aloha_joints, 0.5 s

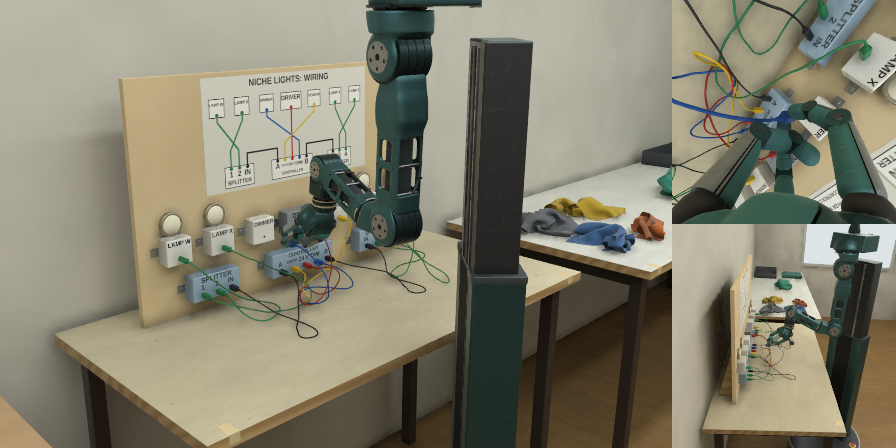R joints 52 -6 120 1 -109 -13, 326 -274 176, 56 -45 -69, 54 -43 72, 21, tips 0 29 105, 13 7 150, -11 6 149. Torso joints 839. Base. Camera 151 1479 735, 4 -96 -28, -100 -4 -1
[0.912, -0.099, 2.097, 0.024, -1.895, -0.230, 0.14, 0.000, 0.029, 0.105, 0.013, 0.007, 0.150, -0.011, 0.006, 0.149, 0.839, 0.000, 0.000, 0.000]

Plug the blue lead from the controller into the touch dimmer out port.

[0.850, 0.082, 1.875, 0.008, -1.850, -0.069, 0.04, 0.000, 0.030, 0.106, -0.005, -0.004, 0.137, 0.007, -0.003, 0.136, 0.839, 0.000, 0.000, 0.000]
